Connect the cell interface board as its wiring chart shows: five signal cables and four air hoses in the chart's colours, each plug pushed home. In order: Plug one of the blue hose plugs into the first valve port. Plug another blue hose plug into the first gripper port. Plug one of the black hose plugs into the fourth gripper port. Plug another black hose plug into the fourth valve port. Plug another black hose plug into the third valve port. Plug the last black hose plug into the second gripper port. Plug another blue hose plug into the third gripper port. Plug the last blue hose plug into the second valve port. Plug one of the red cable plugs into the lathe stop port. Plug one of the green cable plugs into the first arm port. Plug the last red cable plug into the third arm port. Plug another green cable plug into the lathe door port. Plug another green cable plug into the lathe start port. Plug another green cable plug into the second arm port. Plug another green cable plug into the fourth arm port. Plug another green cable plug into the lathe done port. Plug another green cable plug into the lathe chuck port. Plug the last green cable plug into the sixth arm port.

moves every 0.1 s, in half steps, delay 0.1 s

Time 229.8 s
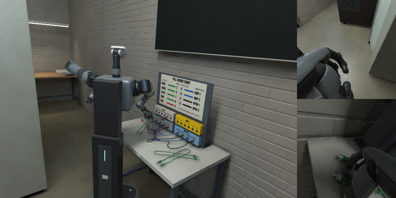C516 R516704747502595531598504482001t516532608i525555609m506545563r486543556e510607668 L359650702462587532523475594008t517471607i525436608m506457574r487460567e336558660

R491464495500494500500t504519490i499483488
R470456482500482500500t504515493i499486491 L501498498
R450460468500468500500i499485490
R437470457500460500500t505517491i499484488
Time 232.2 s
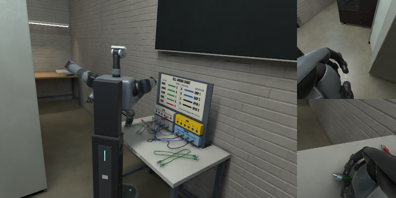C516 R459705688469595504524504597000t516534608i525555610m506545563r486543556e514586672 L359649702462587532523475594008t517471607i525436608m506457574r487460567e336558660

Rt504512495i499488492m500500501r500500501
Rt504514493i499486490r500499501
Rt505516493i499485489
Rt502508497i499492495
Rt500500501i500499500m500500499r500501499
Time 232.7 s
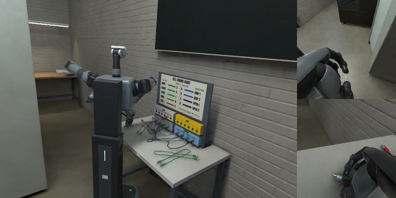C516 R459705688469595504524504597000t516533608i525555610m506545563r486543556e514586672 L359649702461586532523475594008t517471607i525436608m506457574r487460567e336558660

Rt500499500i500501500
Rt500498500i500502500
Rt500497500i500503500
Rt500497500i500503500
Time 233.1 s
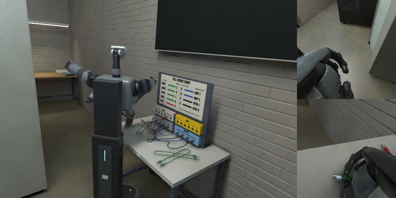C516 R459705688469595504524504597003t516531608i525556610m506545562r486544556e514586672 L359649702462587532523475594008t517471607i525436608m506457574r487460567e336558660

Rt500491501i501511499m500499505r500498504
R501500498500498500500t501492500i501513499m500499506r500497506
Rt501496500i501508500m500500506r500499506
Rt501501499i500501500m500500506r500499506
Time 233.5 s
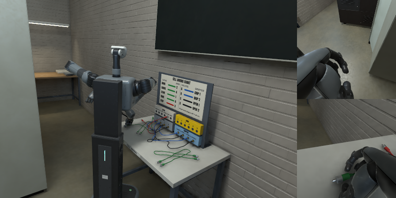C516 R459706688469595504523504597016t517523608i526568609m506544567r487541560e514586672 L359649702461587532523475594008t517471607i525436608m506457574r487460567e336558660

Rm500500506r500499505
Rt500502500
R499498502m500500503r500500502
R500496500r500500501
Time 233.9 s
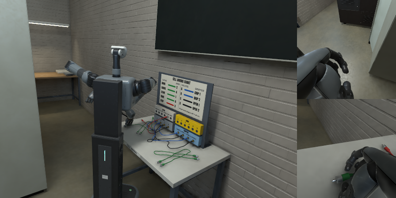C516 R459706688469595503523504597014t517525608i526567609m506544574r487540566e514586672 L359649702461587532523475594008t517471607i525436608m506457574r487460567e336558660

R500484500
R500466500
R502452501
R502448501
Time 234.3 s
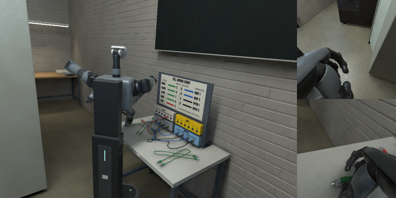C516 R459700688469595504523504597013t517526608i526567609m506544575r487540567e515583672 L359649702461587532523475594008t517471607i525436608m506457574r487460567e336558660

R500448500
R500450500
R500462500e497464497
R500482500
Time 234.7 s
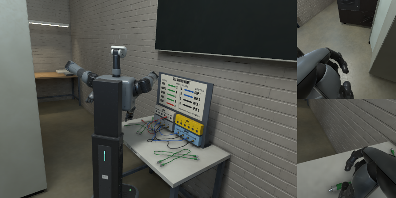C516 R459689688469595504523504597013t517526608i526567609m506544575r487540567e517573671 L359649702461586532523475594008t517471607i525436608m506457574r487460567e336558660

hold
R500500500
hold
B500500505
B500500519
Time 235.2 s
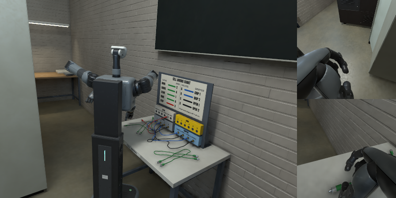C516 R459688688469595504523504597013t517526608i526567609m506544575r487540567e516570671 L359649702461587532523475594008t517471607i525436608m506457574r487460567e336558660

R498500499 L498500499 B500500538
B500500553
L493502497 B500500556
R496500499 B500500549
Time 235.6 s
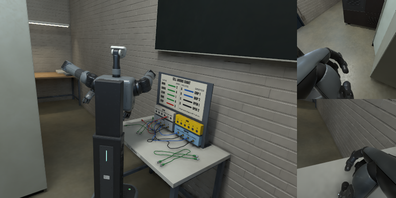C516 R449688689469595501514504599013t517526608i526567609m506544575r487540567e508570678 L349649694458586528514475596008t517471607i525436608m506457574r487460567e330558649

B500500534
B500500514
R508500501 L509498504
R506500502
